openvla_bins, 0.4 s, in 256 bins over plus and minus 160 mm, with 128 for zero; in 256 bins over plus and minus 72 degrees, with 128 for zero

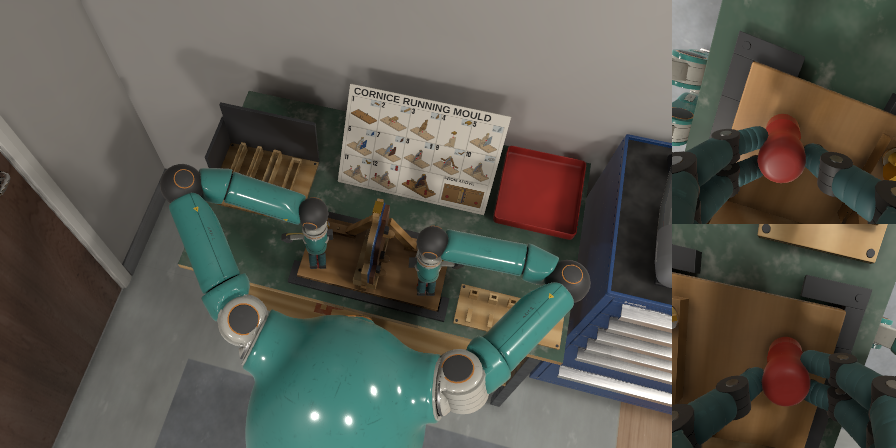R 223 143 1747, 3 44 90, -1 90 -44, 22, tips 0 -20 145, 12 19 146, -12 19 146. L -46 79 1788, 3 44 90, -3 -90 44, 22, tips 0 20 144, 12 -19 146, -12 -19 146. Base. Camera 1718, -3 -44 -90

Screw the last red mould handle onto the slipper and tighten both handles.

128 128 128 131 165 205 15 128 128 128 128 128 128 128 128 128 129 129 128 131 165 205 14 128 125 127 128 130 126 128 130 127 128 128 128
